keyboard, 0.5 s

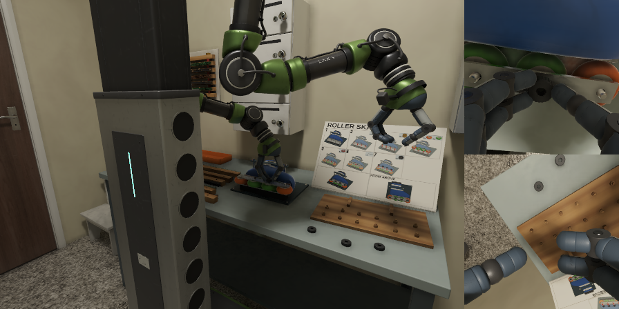R 397 147 599, 0 100 0, -52 0 85, 24, tips 0 -21 129, 12 20 131, -12 20 131. L 135 338 911, 2 100 -2, 85 -3 -52, 15, tips 0 18 145, 12 -13 146, -12 -15 147. Base. Camera 426, -1 26 97, 100 3 0

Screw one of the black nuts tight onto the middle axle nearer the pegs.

R> x1 L> f1 s1 i1 e63 x14
